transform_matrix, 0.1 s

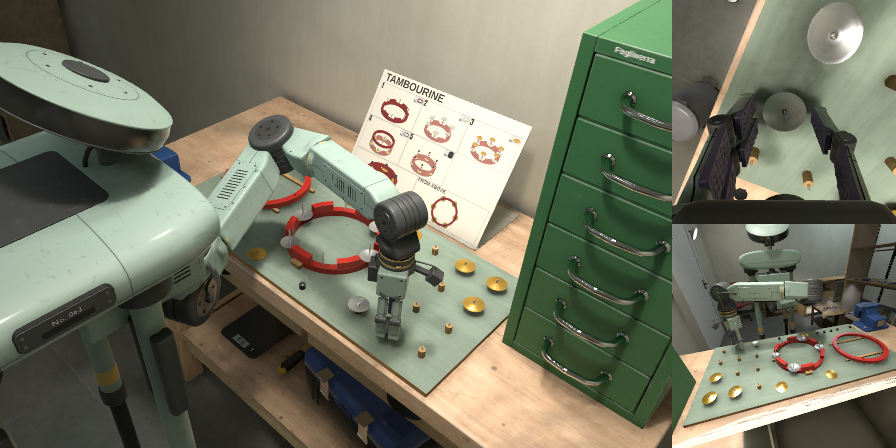R 513 -254 54, 0 0 -100, 86 51 0, 54. Base. Camera -160 -754 929, 57 55 -62, 70 -71 1
matrix: -0.506 0.862 -0.003 0.513 0.862 0.506 0.000 -0.254 0.002 -0.003 -1.000 0.054; gripper: 0.054
base: 0.000 0.000 0.000

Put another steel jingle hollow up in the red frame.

matrix: -0.505 0.863 -0.002 0.513 0.863 0.505 -0.004 -0.254 -0.002 -0.003 -1.000 0.050
